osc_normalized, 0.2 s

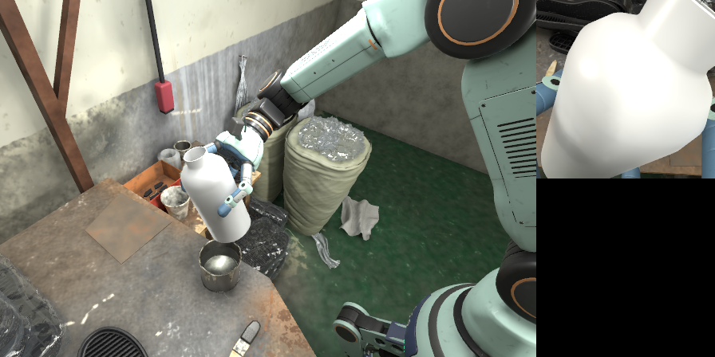R 479 144 199, 6 89 -46, 94 -20 -27, 73, tips 0 -57 146, 26 22 144, -33 28 146. Camera 216 416 610, 33 -64 -69, -84 -53 9

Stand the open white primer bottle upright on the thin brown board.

[0.281, 0.073, -0.008, 0.065, -0.168, -0.095, 0.17, 0.000, 0.000, 0.000, 0.000, 0.000, 0.000, 0.000, 0.000, 0.000]
